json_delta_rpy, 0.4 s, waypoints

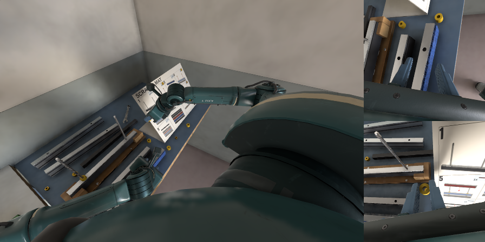R 519 -228 187, 59 32 -74, 49 -87 0, 20. L 373 -127 73, 54 -35 -77, -84 -27 -47, 46. Base. Camera 90 -54 605, 53 -46 -71, -66 -75 0

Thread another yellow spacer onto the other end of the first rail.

{"right": {"position": {"x": 22.8, "y": 69.2, "z": 51.4}, "rotation": {"roll": 0.2, "pitch": -0.2, "yaw": 4.3}, "grip": 0.13}, "left": {"position": {"x": -0.1, "y": -0.3, "z": 0.4}}, "base": {"forward": -0.1, "left": 0.0, "turn_left": 0.0}}
